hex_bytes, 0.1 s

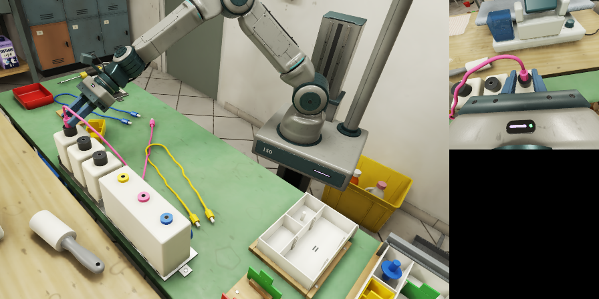R -376 487 704, -63 53 -56, -67 0 75, 32. Camera 1502, 6 62 78, 100 -9 0

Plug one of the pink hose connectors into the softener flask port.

8127FB75F8007EB817A70
